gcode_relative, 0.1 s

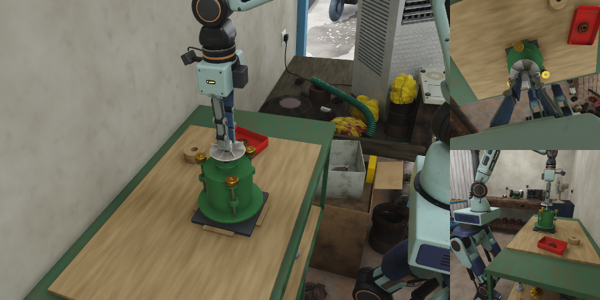R 495 93 225, 0 0 -100, 0 -100 0, 20. Base. Camera 203 735 683, 35 -75 -57, -92 -37 -7

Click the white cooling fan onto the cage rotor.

G91 G1 X2.2 Y-0.3 Z-0.1 A0.0 B0.0 C0.0 S8.6
